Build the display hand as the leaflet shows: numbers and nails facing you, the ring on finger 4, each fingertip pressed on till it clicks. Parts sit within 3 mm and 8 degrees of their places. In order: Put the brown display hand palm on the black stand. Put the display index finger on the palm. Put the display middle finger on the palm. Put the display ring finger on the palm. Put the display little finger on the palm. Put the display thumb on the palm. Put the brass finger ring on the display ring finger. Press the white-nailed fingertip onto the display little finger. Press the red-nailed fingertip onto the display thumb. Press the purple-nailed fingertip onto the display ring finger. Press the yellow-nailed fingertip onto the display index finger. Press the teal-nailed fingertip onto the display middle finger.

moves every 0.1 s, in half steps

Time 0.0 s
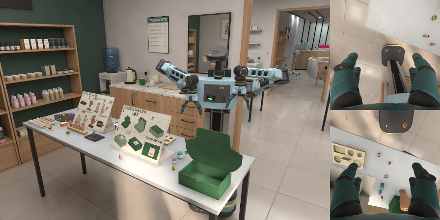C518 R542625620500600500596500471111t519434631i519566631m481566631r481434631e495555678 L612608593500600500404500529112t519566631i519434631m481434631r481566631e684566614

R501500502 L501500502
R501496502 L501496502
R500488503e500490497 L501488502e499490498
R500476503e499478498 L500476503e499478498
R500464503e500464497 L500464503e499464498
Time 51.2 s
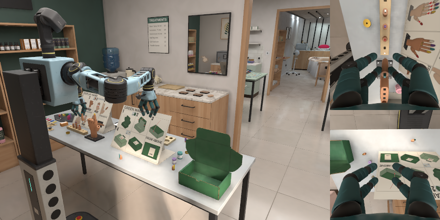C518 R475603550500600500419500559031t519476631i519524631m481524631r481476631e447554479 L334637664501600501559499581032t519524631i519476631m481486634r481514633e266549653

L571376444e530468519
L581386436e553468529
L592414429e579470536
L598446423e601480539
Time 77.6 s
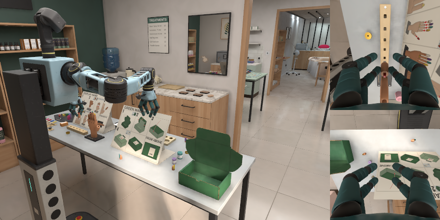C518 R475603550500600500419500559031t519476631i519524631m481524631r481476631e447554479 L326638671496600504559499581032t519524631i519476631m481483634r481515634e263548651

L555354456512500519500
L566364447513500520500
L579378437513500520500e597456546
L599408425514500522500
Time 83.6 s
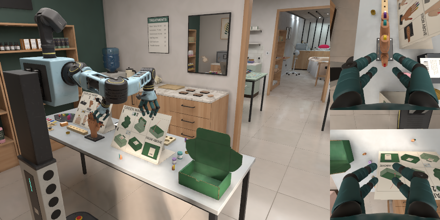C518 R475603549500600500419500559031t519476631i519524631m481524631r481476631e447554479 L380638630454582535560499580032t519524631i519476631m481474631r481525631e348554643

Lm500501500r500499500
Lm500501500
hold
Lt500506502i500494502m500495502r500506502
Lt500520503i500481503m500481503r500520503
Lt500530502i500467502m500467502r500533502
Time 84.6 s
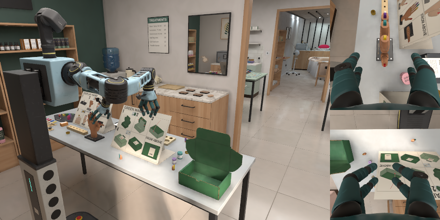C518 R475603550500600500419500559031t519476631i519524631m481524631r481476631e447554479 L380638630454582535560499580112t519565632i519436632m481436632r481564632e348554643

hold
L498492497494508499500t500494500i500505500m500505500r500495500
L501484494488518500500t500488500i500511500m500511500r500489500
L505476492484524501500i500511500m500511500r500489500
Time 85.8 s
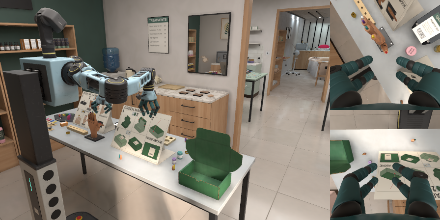C518 R475603550500600500419500559031t519476631i519524631m481524631r481476631e447554479 L385623625474593525593518530040t519527612i519471614m481471614r481529614e340543650

L516450483471560494500t500498497i500503496m500503496r500497496
L514450484472560493500t500499499i500502498m500502498r500498498
L513450483474560492500t500497498i500504498m500504498r500496498
L511452484476558491500t500499500i500501500m500501500r500499500
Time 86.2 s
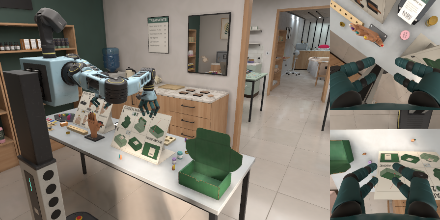C518 R475603550500600500419500559031t519476631i519524631m481524631r481476631e447554479 L389614622485598516598516492033t519525609i519475610m481475610r481525610e335540653

L511454484478556490500t500501501i500500499m500500499r500500499
L512458485480552491500t500501501i500499500m500499500r500501500
L510460487482546490500
L508468490486540492500
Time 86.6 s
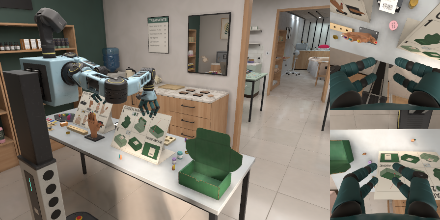C518 R475603550500600500419500559031t519476631i519524631m481524631r481476631e447554479 L391607619494600507591508459033t519525610i519475610m481475610r481525609e331538655

L505474492489532493500
L503480493491524494500
L501484494492518495500
L500488496496514498500
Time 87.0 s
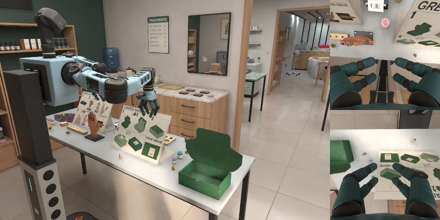C518 R475603550500600500419500559031t519476631i519524631m481524631r481476631e447554479 L393603618499600502583502444033t519525610i519475610m481475610r481525609e328537656

L500492496497510499500
L499494498497506499500
hold
L497498499499502498500
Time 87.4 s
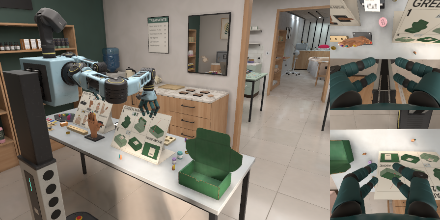C518 R475603550500600500419500559031t519476631i519524631m481524631r481476631e447554479 L393602617499600500580500440033t519525610i519475610m481475610r481525609e328537657

hold
hold
hold
B501497500
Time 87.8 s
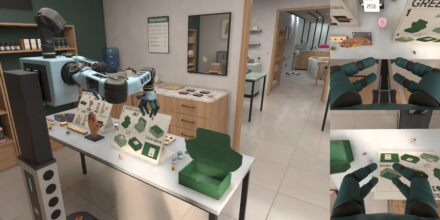C518 R475603550500600500419500559031t519476631i519524631m481524631r481476631e447554479 L393602617500600500580500440033t519525610i519475610m481475610r481525609e328538657

B504492500
B506486500
B509479500
B511473500
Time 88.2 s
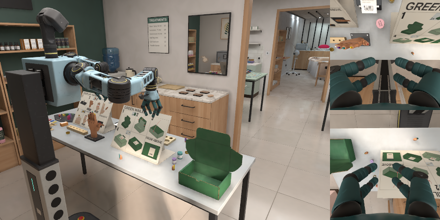C518 R480603549500600500419500559031t519476631i519524631m481524631r481476631e452554477 L398602616500600500580500440033t519525610i519475610m481475610r481525609e334538655

B514467500
B516462500
B518457500
B520453500
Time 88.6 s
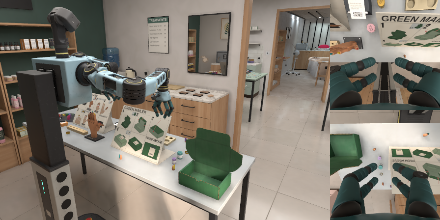C518 R497603544500600500419500559031t519476631i519524631m481524631r481476631e469554473 L415602612500600500580500440033t519525610i519475610m481475610r481525609e350538651

B521449500
B523446500
B524443500
B525440500
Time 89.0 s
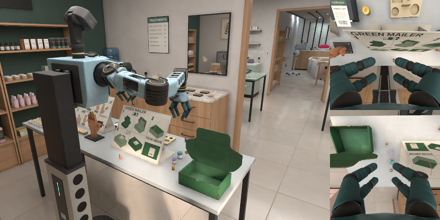C518 R521603539500600500419500559031t519476631i519524631m481524631r481476631e492554468 L439602606500600500580500440033t519525610i519475610m481475610r481525609e374538646

B526438500
B527437500
B527437500
B526437500
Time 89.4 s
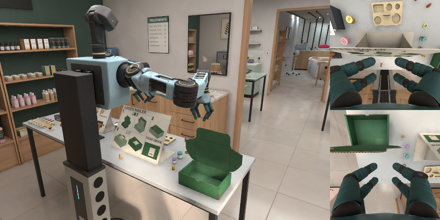C518 R549603532500600500419500559031t519476631i519524631m481524631r481476631e520554461 L467602599500600500580500440033t519525610i519475610m481475610r481525609e402538639

B526438500
B525440500
B524442500
B523444501
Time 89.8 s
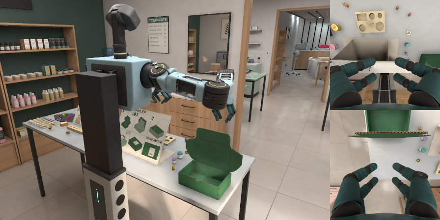C518 R576603525500600500419500559031t519476631i519524631m481524631r481476631e547554454 L494602593500600500580500440033t519525610i519475610m481475610r481525609e428537633

B523447501
B521451500
B519456500
B516461500
